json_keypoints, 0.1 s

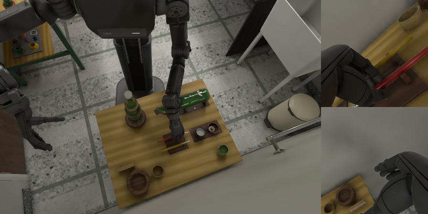R 548 -189 422, 11 75 -65, 84 -42 -34, 81, tips 13 -10 103, 18 89 104, 3 90 105, -11 90 102, -24 88 86. L 484 221 30, 28 4 -96, -93 -25 -28, 11, tips 13 -25 105, 18 -49 107, 3 -49 105, -11 -49 102, -23 -44 91. Base. Camera 692 121 998, -36 3 -93, 3 100 2
{"right": {"points": [534.7, -278.8, 500.8, 505.5, -167.8, 439.5, 590.0, -210.2, 405.0], "thumb": [12.5, -10.3, 103.3], "index": [17.8, 89.0, 104.3], "middle": [3.3, 89.6, 105.3], "ring": [-10.6, 89.9, 102.2], "little": [-23.7, 87.8, 85.8]}, "left": {"points": [450.0, 216.9, 144.9, 469.2, 217.4, 25.4, 498.1, 225.2, 34.2], "thumb": [12.9, -25.5, 105.2], "index": [18.3, -49.2, 106.5], "middle": [2.8, -49.4, 105.4], "ring": [-10.9, -48.6, 102.5], "little": [-23.4, -44.0, 91.4]}, "base": [0.0, 0.0, 0.000]}

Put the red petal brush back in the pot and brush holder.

{"right": {"points": [534.5, -278.9, 500.9, 505.4, -167.9, 439.5, 589.9, -210.3, 405.1]}, "left": {"points": [449.7, 216.5, 145.7, 462.2, 215.2, 24.2, 504.6, 226.6, 37.0], "thumb": [12.9, -18.9, 104.2], "index": [18.3, -59.2, 105.5], "middle": [2.8, -57.5, 104.8], "ring": [-10.9, -56.7, 102.5], "little": [-23.4, -56.5, 91.4]}, "base": [-0.1, -0.1, 0.000]}
